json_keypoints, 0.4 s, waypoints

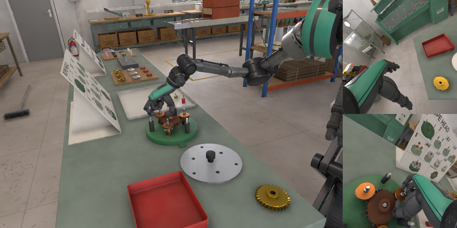R 432 -580 46, 0 0 -100, 73 -68 0, 19, tips 17 24 106, 17 71 107, 6 44 69, -10 40 61, -21 40 55. L 460 1 264, 0 0 -100, -100 0 0, 96, tips 15 12 123, 21 -106 124, 4 -106 125, -13 -107 122, -28 -104 102. Camera 891 87 468, -54 -71 -46, -77 63 -6
{"right": {"points": [431.6, -580.0, 166.3, 418.0, -567.0, 46.3, 446.3, -593.5, 46.4], "thumb": [16.8, 23.6, 106.1], "index": [16.8, 71.1, 106.9], "middle": [6.0, 43.7, 68.8], "ring": [-9.7, 40.2, 60.9], "little": [-20.7, 39.9, 55.1]}, "left": {"points": [460.4, 0.9, 383.7, 402.4, 0.9, 263.7, 518.4, 0.9, 263.7], "thumb": [15.1, 12.0, 123.1], "index": [21.1, -105.7, 124.2], "middle": [4.0, -106.2, 125.3], "ring": [-12.5, -106.9, 121.6], "little": [-28.1, -104.4, 102.2]}}

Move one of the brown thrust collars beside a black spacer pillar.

{"right": {"points": [431.5, -579.1, 176.2, 423.2, -571.2, 56.1, 440.7, -587.6, 56.2], "thumb": [17.5, 32.5, 103.5], "index": [17.8, 62.3, 103.9], "middle": [6.0, 43.7, 65.4], "ring": [-9.7, 40.7, 57.5], "little": [-20.8, 39.9, 52.8]}, "left": {"points": [460.7, 0.9, 383.6, 402.6, 0.9, 263.6, 518.6, 0.9, 263.6]}}
